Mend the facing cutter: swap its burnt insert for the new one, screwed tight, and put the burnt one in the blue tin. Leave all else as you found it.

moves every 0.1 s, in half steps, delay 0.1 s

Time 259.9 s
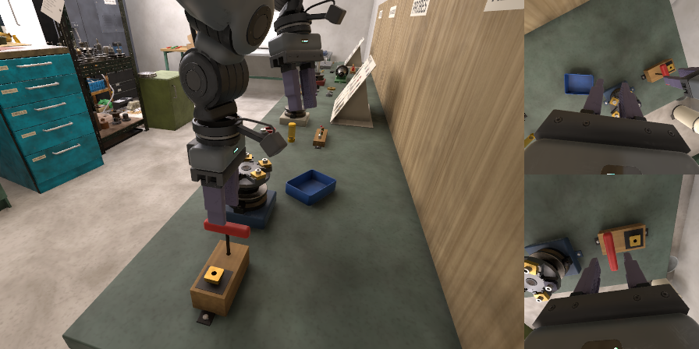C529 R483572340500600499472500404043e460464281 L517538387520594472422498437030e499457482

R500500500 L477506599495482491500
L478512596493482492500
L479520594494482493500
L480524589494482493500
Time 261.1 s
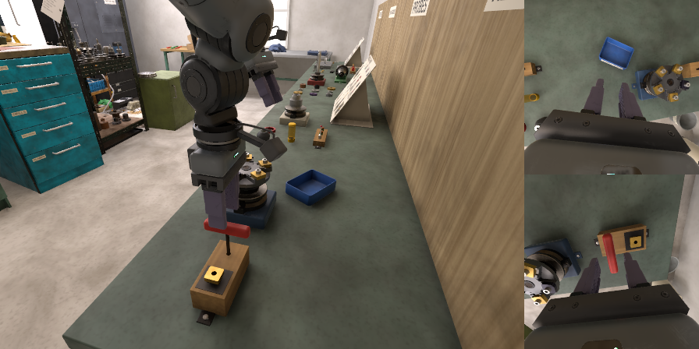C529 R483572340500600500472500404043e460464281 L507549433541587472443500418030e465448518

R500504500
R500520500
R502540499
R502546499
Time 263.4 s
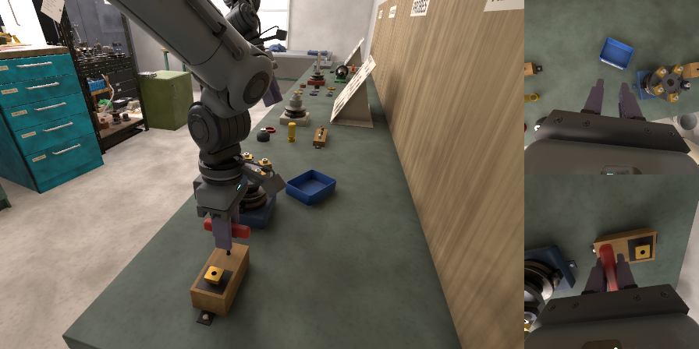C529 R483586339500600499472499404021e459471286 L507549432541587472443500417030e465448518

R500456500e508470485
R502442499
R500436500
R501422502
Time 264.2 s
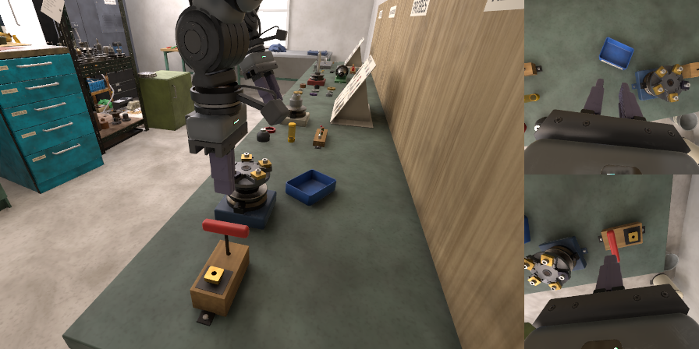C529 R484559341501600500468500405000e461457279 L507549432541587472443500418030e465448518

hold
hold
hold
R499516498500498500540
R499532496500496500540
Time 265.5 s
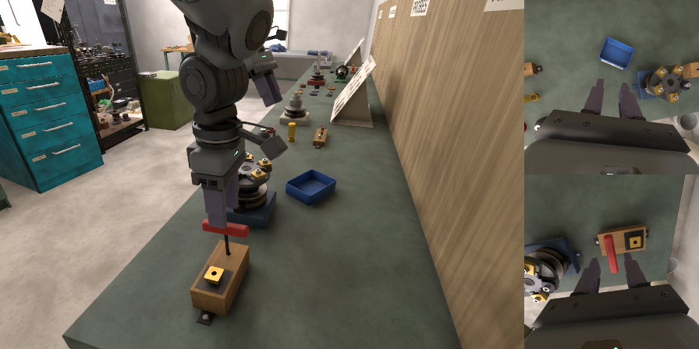C529 R483571339500600500474500403043e459464281 L507549432541587472443500418030e465448518

R500504500
R500522500501500498500
R500542500501500496500
R500550500501500496500
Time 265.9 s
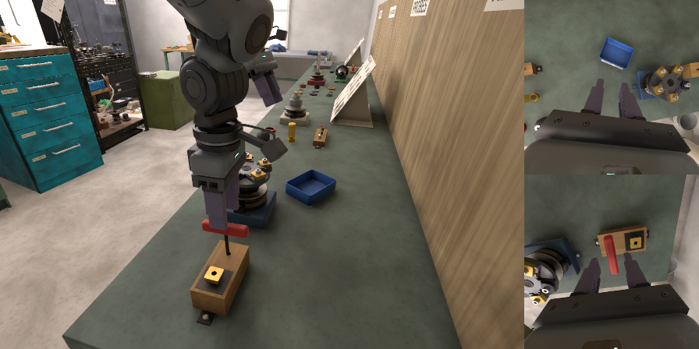C529 R483575339501600500474501404043e459466281 L507549432541587472443500417030e465448518

R500548500501500496500
R500540500
R500532500
R500518500
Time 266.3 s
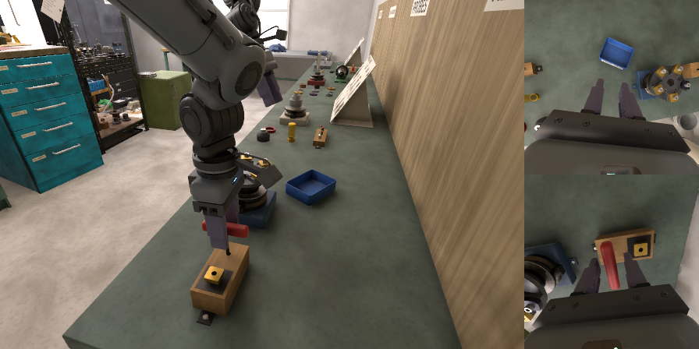C529 R483585339503600501474501404043e457471284 L507549432541587472444500417030e465448518

R500504500
hold
R502498499500500500460
R500500500500500500460
R500500500500500500460
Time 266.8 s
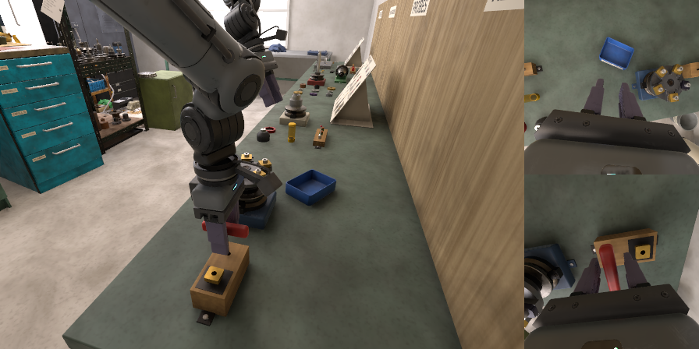C529 R483586339503600501474502404043e457472284 L507549432541587472443500417030e465448518

hold
hold
R500500500500500500468
hold
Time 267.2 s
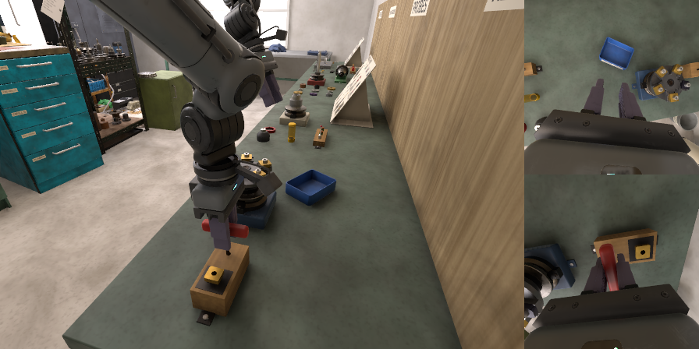C529 R483586339503600501474501404021e457472284 L507549432541587472443500417030e465448518

hold
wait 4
R500480500
R500456500
R500442500e508466483
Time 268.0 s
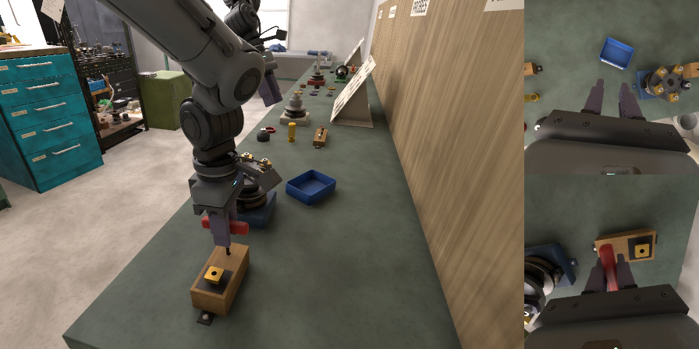C529 R483581339504600501474502404021e457469282 L507549432541587472443500418030e465448518

R500436500e509460483
R502422501500502500500
R501410504500504500500
R500406515501510502500
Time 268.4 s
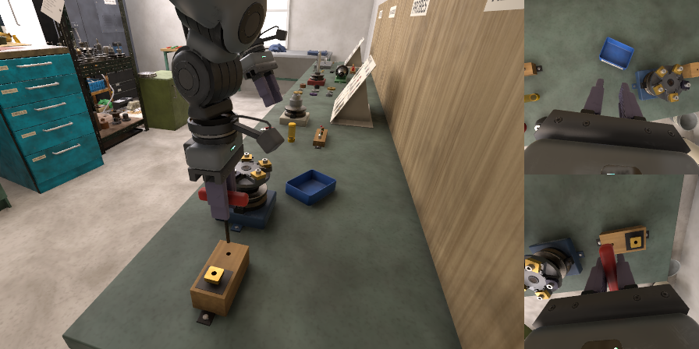C529 R483564340504600501472502404021e459460278 L507549432541587472443500418030e465448518

R502412527501516502500
R504434541501524502500
R504460549501530502500e533478540
R505484553499532502500e538478551
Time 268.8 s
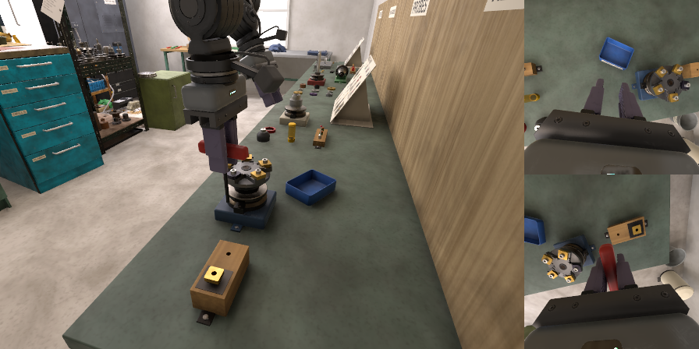C529 R483550348503600501456502410021e464454282 L507550432541587472444500417030e465448518

R505498553501534502500e532490553
R503504553501534502500e525498551
R503504551501534502500e523496551
R504502551501532502500e521498550
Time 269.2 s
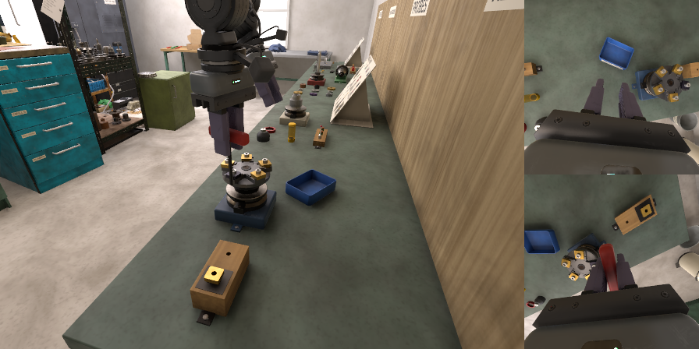C529 R484550360502600500434501425021e470452294 L507549432541587472443500418030e466448518

R504502551501532502500e516508547
R504504551501534502500e515506550
R504504551501532502500e516496556
R504502543500526500500e513494544
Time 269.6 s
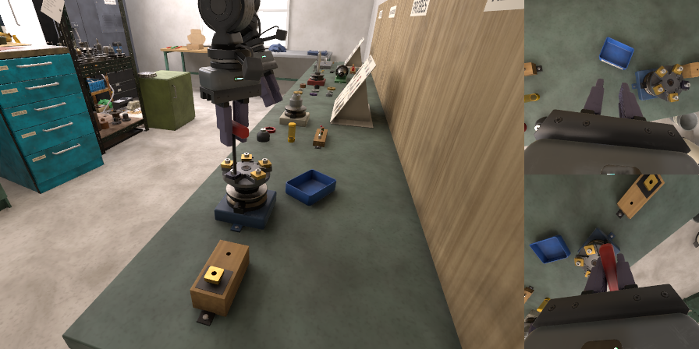C529 R485550371500600500418500443021e474452305 L507549432541587472444500417030e465448518

R503502530500528500500
R501502516500554500500e505496517
R501500504500580500500e501498504
R500498500500592500500e501496502
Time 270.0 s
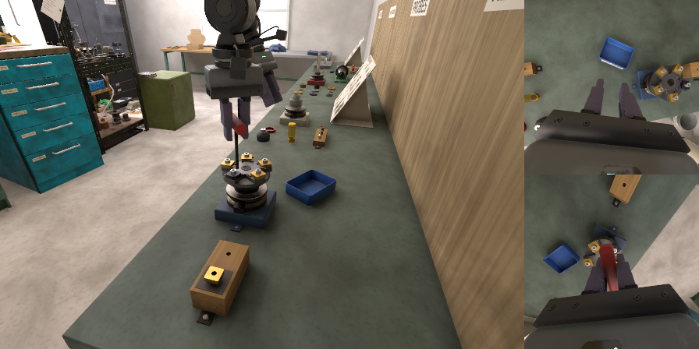C529 R486551375500600500402500481021e475452309 L507549432541587472444500417030e465448518

R500500500500596500500e499500498
R501500502500598500500e500502500
R500500500501594502500e500502500
R500498500500576500500
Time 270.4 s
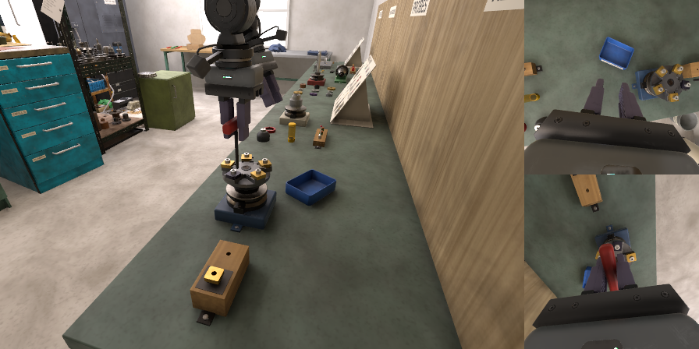C529 R486551375500600500414500551021e475452309 L507549432541587472443500417030e465448518

R500500500500554500500e500500500
R499500498500528500500
hold
R500500500
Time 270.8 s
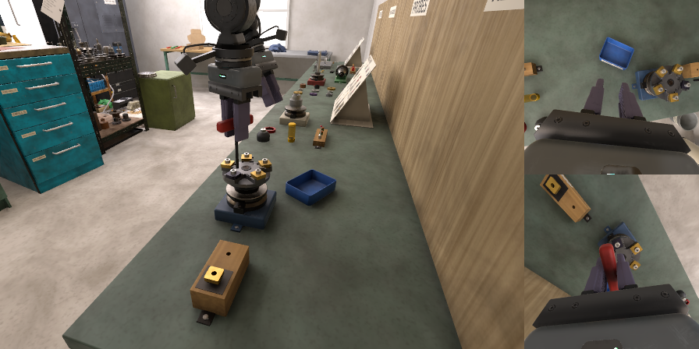C529 R486551375500600500430500571021e475452309 L507549432541587472443500417030e465448518

hold
R499500502
R494502508
R487506514500498500500
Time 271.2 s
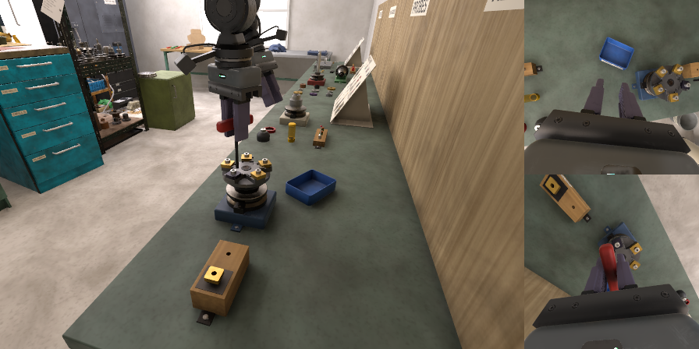C529 R485551376500600500429500571021e475453310 L507549432541587472443500417030e465448518

R487510512
R492510507500498500500
R497506503
hold
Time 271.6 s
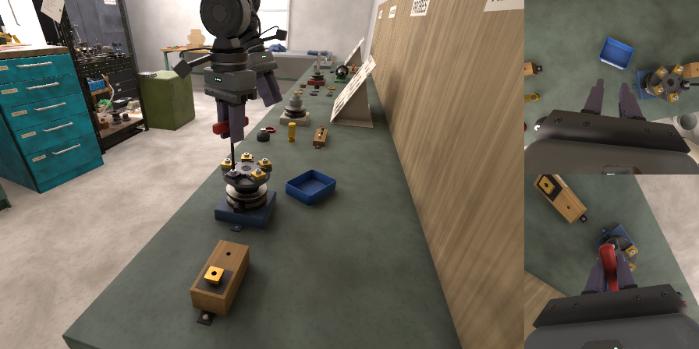C529 R483553378500600500428500570021e475454311 L507549432541587472443500417030e465448518

hold
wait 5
R502504499
R502508499
R500510500
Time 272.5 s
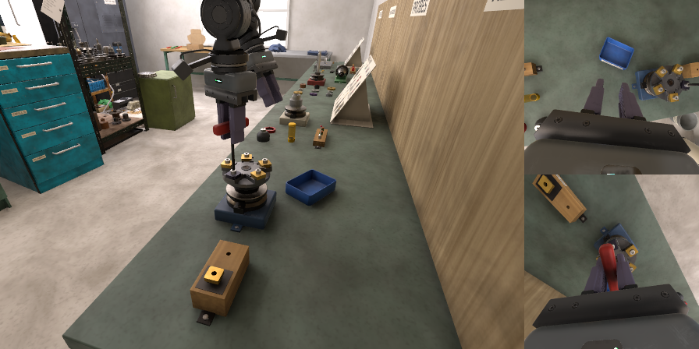C529 R483554378500600500428500570021e475455312 L507549432541587472443500417030e465448518

R500508500
R500504500
hold
hold
R500502500500456500500
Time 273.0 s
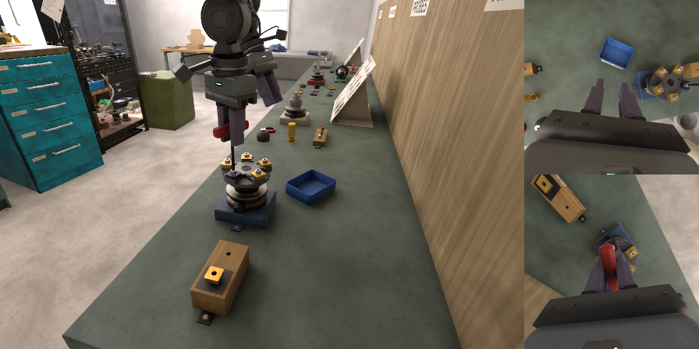C529 R483555378500600500428500570021e475455312 L507549432541587472443500417030e465448518

R500502500500412500500e510468512
R500502500500398500500
R498502501499398498500
R498502501499398498500e508468521
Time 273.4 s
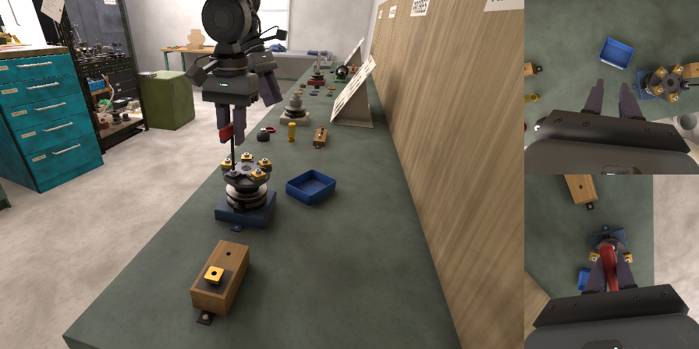C529 R483555378499600500401499516021e477449314 L507549432541587472443500417030e465448518

R500502500500398500500
R499502498500398500500e508462519
R498502499500398500500e504476515
R498502499499398498500e502488508
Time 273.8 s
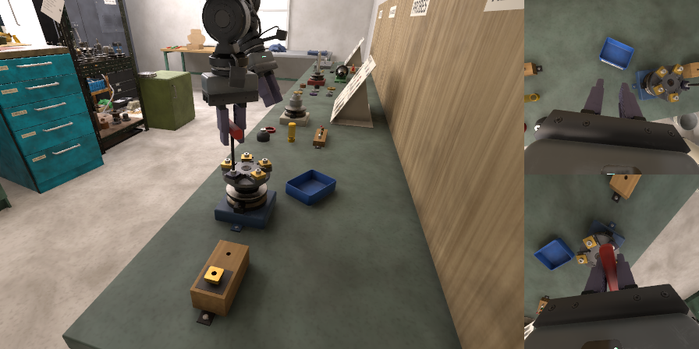C529 R483554378500600500419500441021e478441318 L507550432541587472443500417030e465448518

R499502498500396500500e500498500
R499502498500398500500e500502500
R499502498500398500500e500500500
R499502498498398501500e499506504
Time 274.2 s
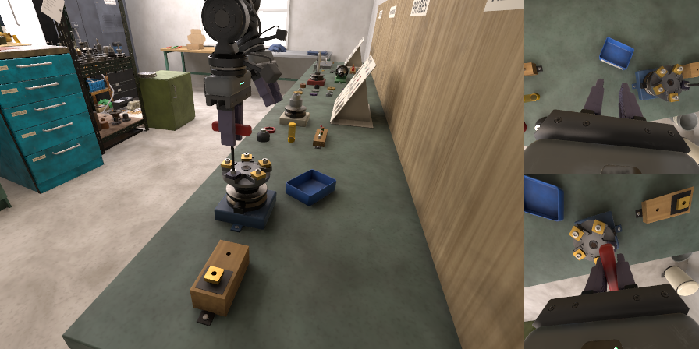C529 R483554378500600501484501401021e478441318 L507549432541587472444500417030e465448518

R499502498498398499500e500500506
R499502498500396500500e500500500
R501504498500396500500e500502500
R501504498500398500500e500502500
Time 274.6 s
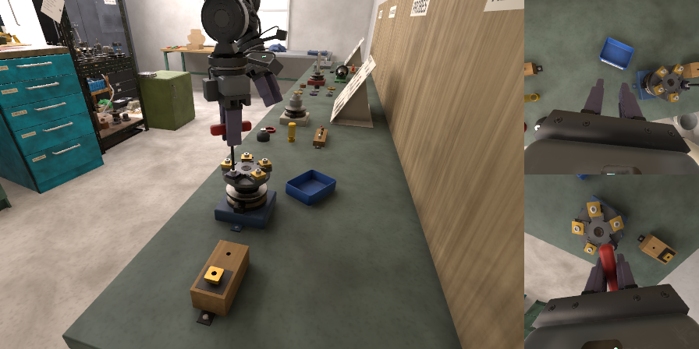C529 R483554378500600500558500419021e478441318 L507550432541587472443500418030e465448518

R501504498500398500500e499506498
R501504498499398498500e499502498
R501504498499398498500e500500500
R501504498500398500500e499502498
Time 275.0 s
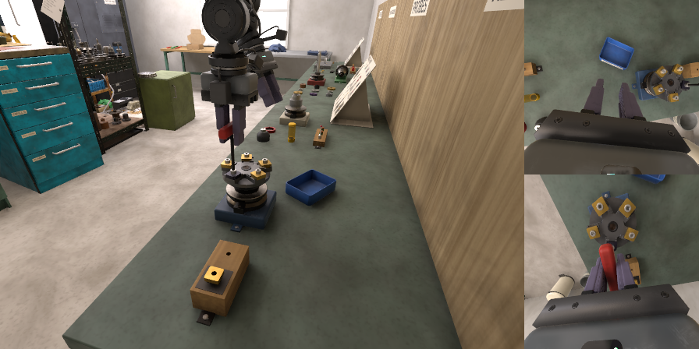C529 R483554378500600500599500483021e478441318 L507549432541587472444500417030e465448518

R501504498500398500500e501502502
R502504499499398498500e499506504
R502504499499398498500
R502504499500398500500
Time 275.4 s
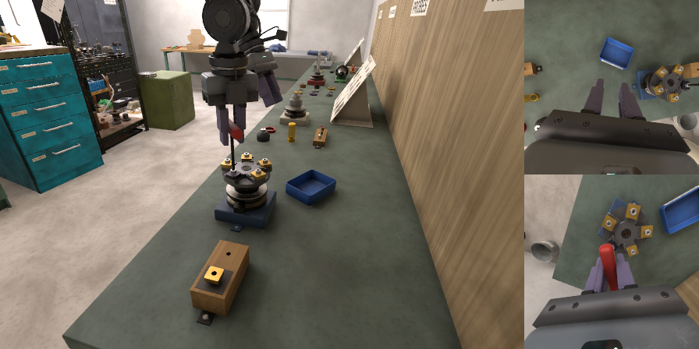C529 R483554378500600500582500557021e478440319 L507549432541587472443500418030e466448518

R502502499499404498500e504476520
R500494500499440498500
R500484500499486498500
R502486499500542500500
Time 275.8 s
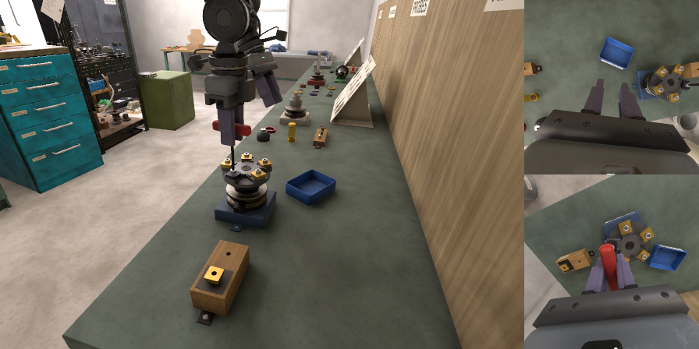C529 R483553378500600500540500592021e479435321 L507549433541587472444500417030e465449518

R499494498500586500500
R498500499500604500500
R500500500500606500500
R500500500500606500500
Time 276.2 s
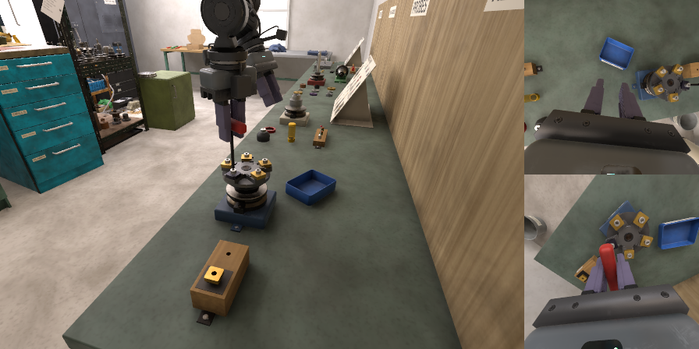C529 R483552377500600500586500551021e478442316 L507549432541587472444500417030e465449518

R500500500500606500500
R498500501500606500500
R500500500498606501500e494522493
R500500500498606501500
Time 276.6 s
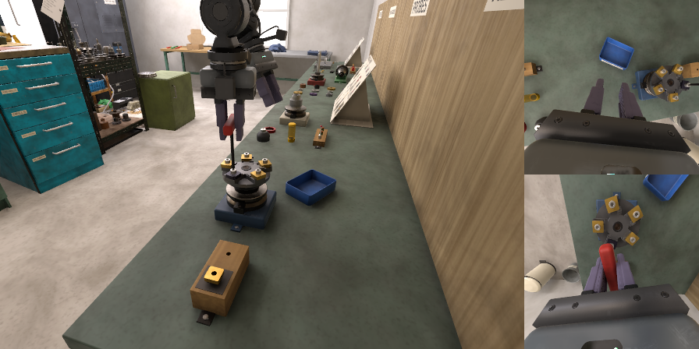C529 R483552377500600500596500472021e476449313 L507549432541587472444500417030e465448518

R501500502500606500500
R498502501500606500500e492526488
R500500500500606500500e498508501
R501500502499606498500e499506502
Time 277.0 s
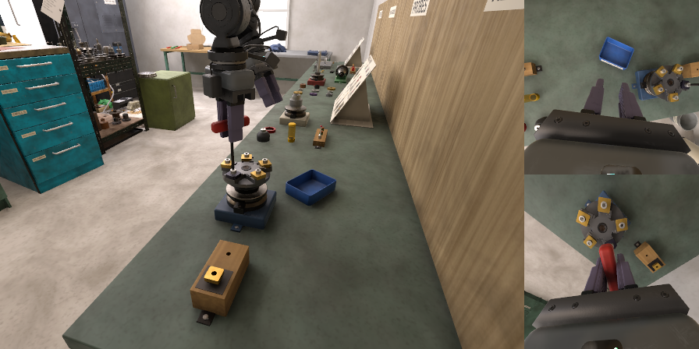C529 R483552377499600500546500411021e475454311 L507550432541587472443500418030e465448518

R501500502500606500500e501498502
R498500501500606500500e501498504
R502498499500606500500e502492501
R501500502500606500500e500500500
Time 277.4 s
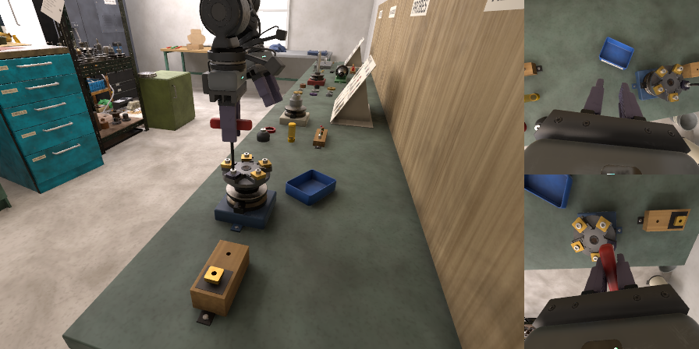C529 R483552378500600500467500406021e475453311 L507549432541587472443500418030e465448518

R500500500500608500500e501500502
R500500500500608500500e499502498
R500498500500606500500e501500502
R500500500501606502500e499506502
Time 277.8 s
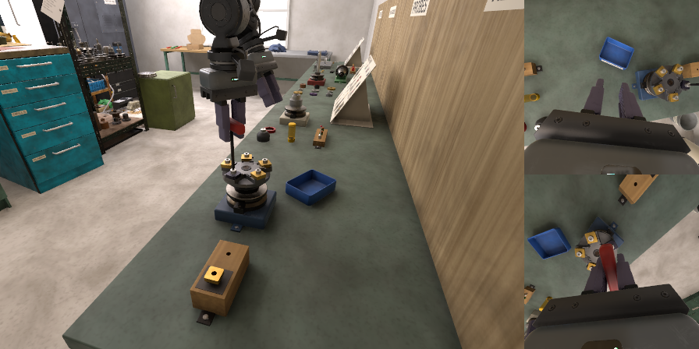C529 R483552378500600500408500460021e475454311 L507549432541587472443500417030e465448518

R501500502500606500500e501500502
R502500499500606500500e502492501
R502500499500606500500e500498500
R500500500500608500500e500500500
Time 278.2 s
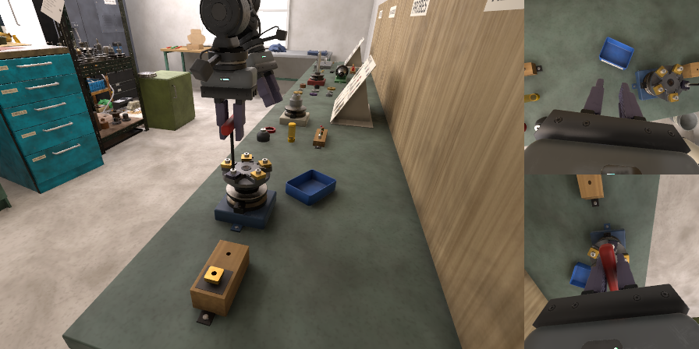C529 R483552378500600500408500539021e475453311 L507549432541587472444500417030e465448518

R500500500500600500500e500500500
R500504500500560500500
R500508500500522500500
R500512500
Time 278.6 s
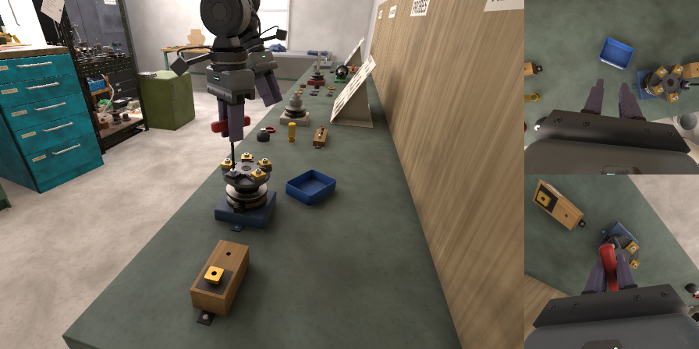C529 R483553378500600500444500583021e475454312 L507549432541587472443500417030e465448518

R500510500
hold
hold
R500502500500454500500
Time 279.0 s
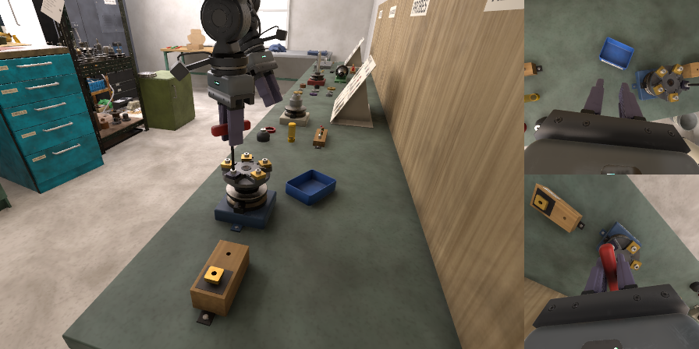C529 R483554378500600500445500583021e475455312 L507549432541587472443500417030e465448518

R500502500500408500500e510470512
R500502500500394500500
R500502500500394500500
R498502501499394498500e509460518
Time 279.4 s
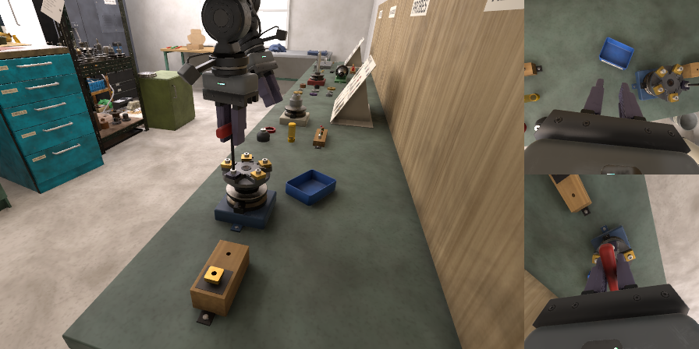C529 R483554378499600500406499533021e476449314 L507549432541587472443500417030e465448518

R498502499499394498500
R499502498500394500500
R499502498500394500500e503482512
R499502498500394500500e501494512
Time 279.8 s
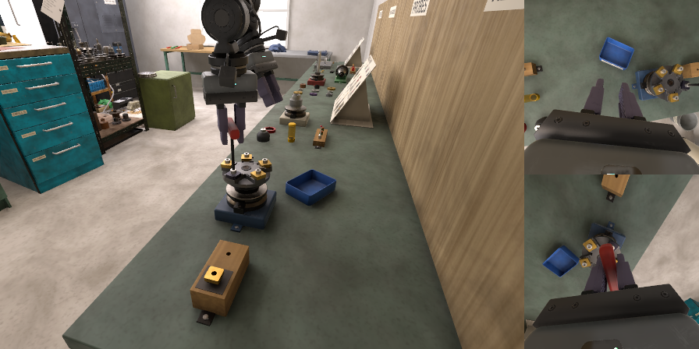C529 R483554378500600501411500454021e478442318 L507549432541587472444500417030e465448518

R499502498499392498500e500500508
R499502498499392498500e500502500
R499502498500394500500e501498504
R499502498500394500500e500502500
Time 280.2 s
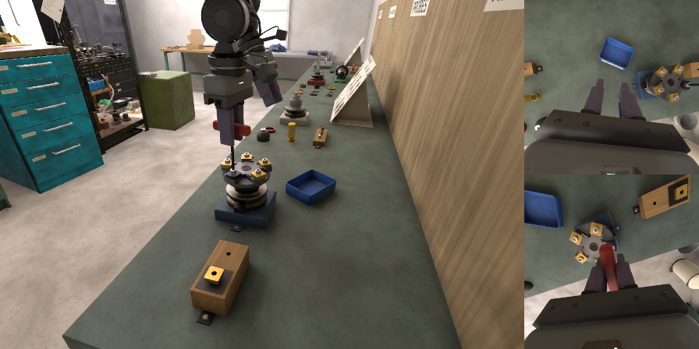C529 R483554378500600500472500404021e478441318 L507550432541587472443500418030e465448518

R499502498500394500500e501500502
R499502498500394500500e501498502
R499502498499392498500e499504498
R499502498499394498500e499506504
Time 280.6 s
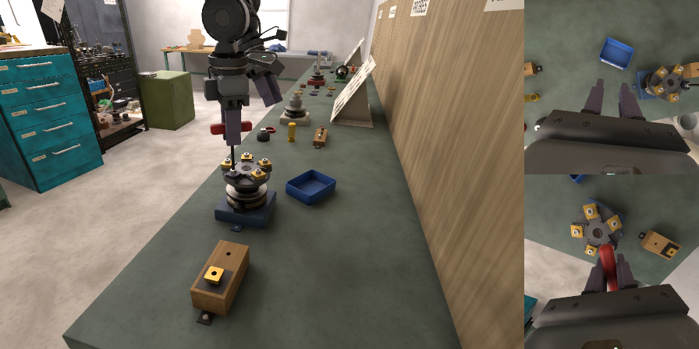C529 R483554378500600500551501414021e478441318 L507549432541587472444500417030e465448518

R501502498498394501500e499504504
R501504498498392501500e500500500
R501504498500392500500e501498504
R501504498500394500500e500500500
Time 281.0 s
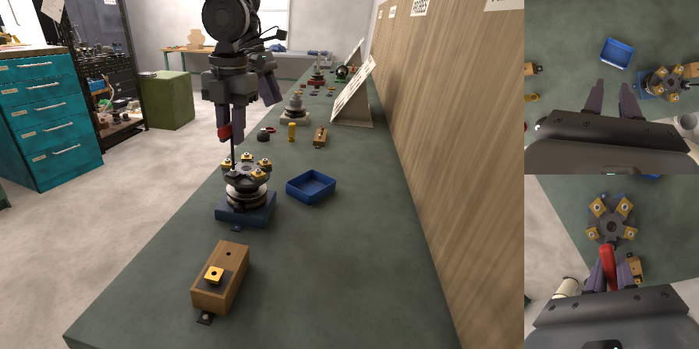C529 R483554378500600500598500478021e478440318 L507550432541587472443500418030e465448518

R501504498500394500500e499504498
R499504498499394498500e500500500
R500504500499394498500e500502500
R502504499498394501500
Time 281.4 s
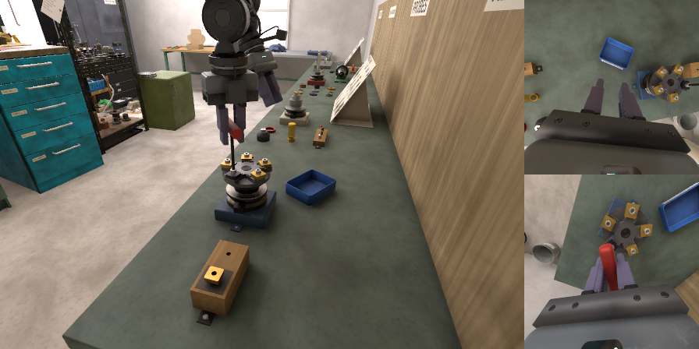C529 R483554378500600500583500556021e478440318 L507549432541587472443500417030e465448518

R502502499500400500500e503482516
R499494498499438498500
R499484498499486498500
R502486499498542501500
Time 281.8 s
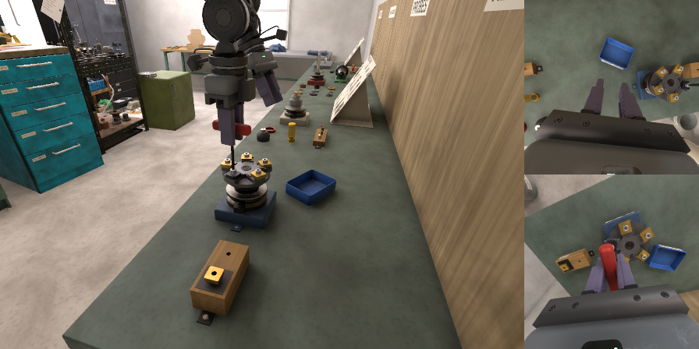C529 R483553378500600500539500592021e478437320 L507549433541587472444500417030e465448518

R502494499500586500500
R498500501500604500500
R498500501500606500500
R500500500500606500500
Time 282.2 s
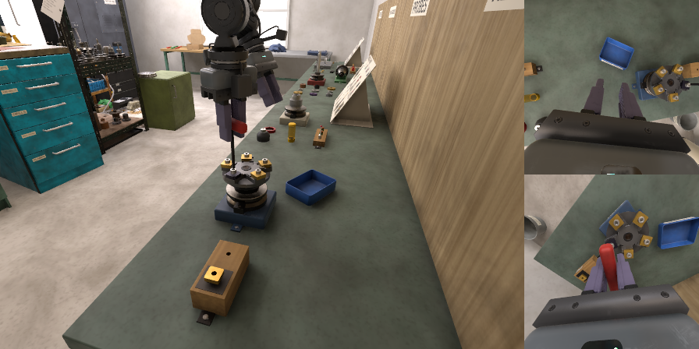C529 R483552377500600500586500551021e478443315 L507549432541587472443500418030e465448518

R500498500500606500500
R500500500500606500500e493530490
R499500502500606500500e494522495
R501500502499606498500
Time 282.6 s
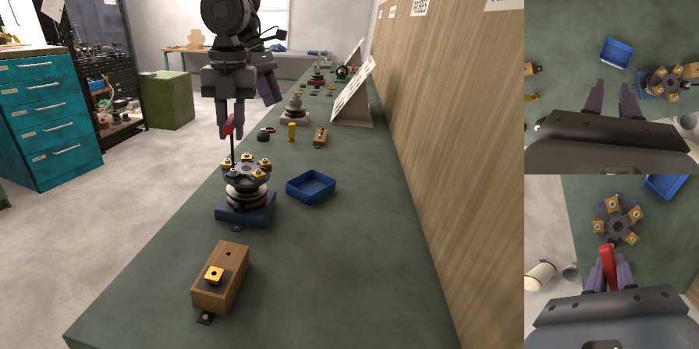C529 R483552377500600500596500472021e476450313 L507549432541587472443500418030e465448518

R500500500500608500500
R498500501500608500500e497510497
R500500500500606500500e501500502
R501500502500606500500e502498506
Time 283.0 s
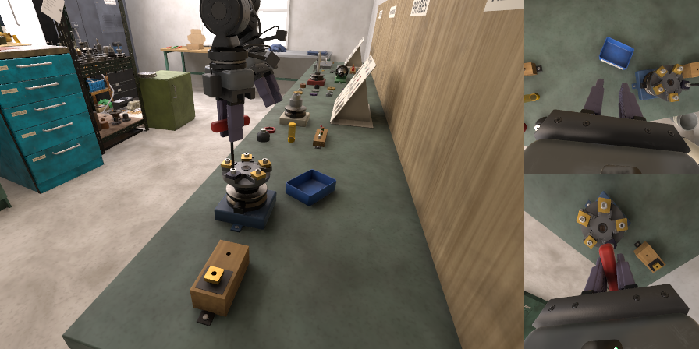C529 R483552377500600500546500411021e475453311 L507549432541587472443500418030e465448518

R500500500500606500500e498508501
R501498502500606500500e501498502
R500500500500608500500e501500502
R500500500500606500500e501498502
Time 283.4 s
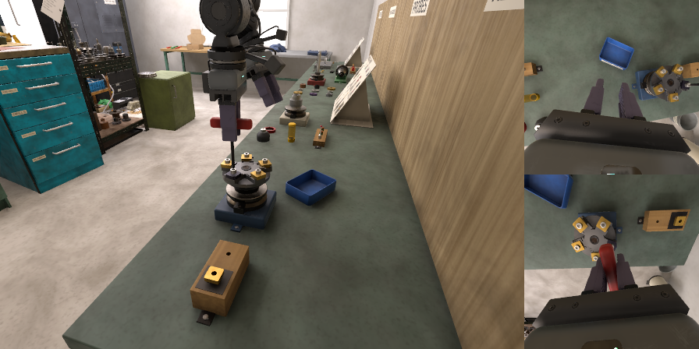C529 R483552378500600500467500406021e475453311 L507549432541587472443500417030e465448518

R500500500500606500500e498506501
R501500502500606500500e501500502
R500500500500608500500e501500504
R502498499500608500500e502492501
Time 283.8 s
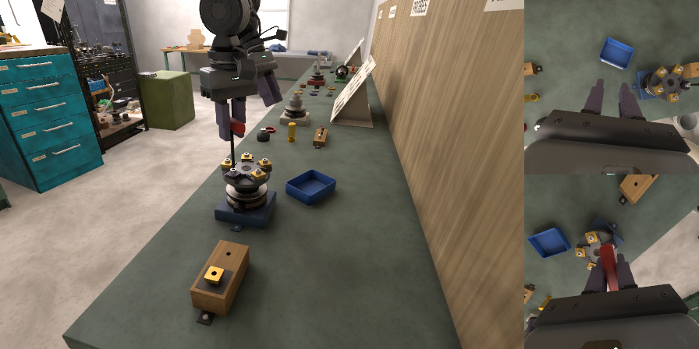C529 R483552378500600500409500459021e475453311 L507550432541587472443500418030e465448518

R500500500501606502500e500500500
R500500500501606502500e501500502
R500500500500606500500e499502498
R502500499500606500500e501500502
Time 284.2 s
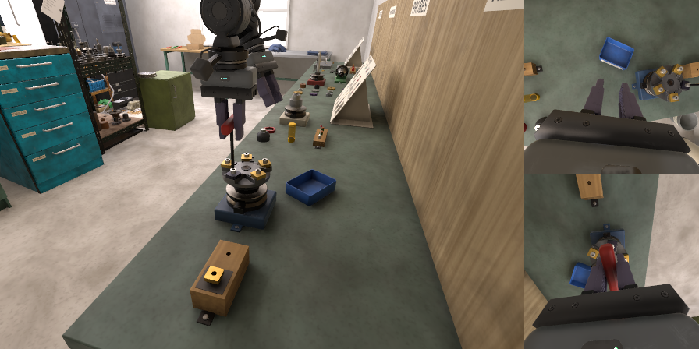C529 R483552378500600500408500539021e475453311 L507549432541587472443500417030e465448518

R500500500500600500500
R500504500500562500500
R499510498
R502510499
